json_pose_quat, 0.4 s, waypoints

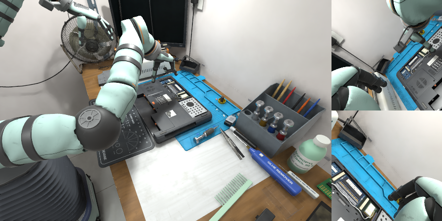R 709 -114 143, 0 0 -100, 100 -1 0, 60, tips 13 -11 103, 12 87 105, 6 36 62. L 523 22 273, 0 0 -100, -100 0 0, 81, tips 13 10 103, 18 -89 104, 3 -90 105. Camera 450 -592 477, 35 64 -68, 87 -49 -2
{"right": {"position": [0.709, -0.114, 0.143], "rotation": [0.003, 0.711, 0.704, -0.001], "gripper": 0.060, "thumb": [0.013, -0.011, 0.103], "index": [0.012, 0.087, 0.105], "middle": [0.006, 0.036, 0.062]}, "left": {"position": [0.523, 0.022, 0.273], "rotation": [0.000, 0.707, -0.707, -0.002], "gripper": 0.081, "thumb": [0.013, 0.010, 0.103], "index": [0.018, -0.089, 0.104], "middle": [0.003, -0.090, 0.105]}}

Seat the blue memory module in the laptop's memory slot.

{"done": true}
